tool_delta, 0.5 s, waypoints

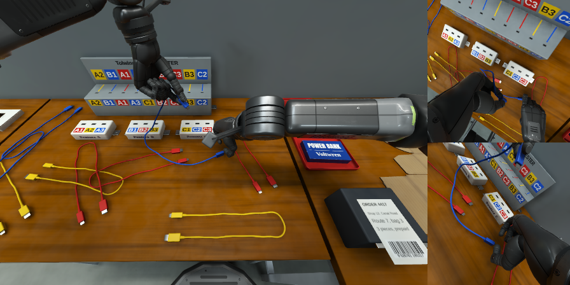R 30 387 305, -1 100 0, -45 0 89, 11, tips 17 28 107, 18 65 108, 7 44 74, -10 40 66, -22 39 59. L -86 234 343, 65 71 -28, 66 -71 -26, 0, tips 14 -38 125, 17 -57 126, 7 -45 63, -10 -43 56, -22 -41 51. Base. Head 0 36. Camera 423, 0 76 64, 100 0 0

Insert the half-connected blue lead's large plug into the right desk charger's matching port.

R499498542500499496500t500500500i500500500m499500500r500500500l500500500 L500500500t502485495i502515494m500500500r500500500l500500500 B500500500 E499500
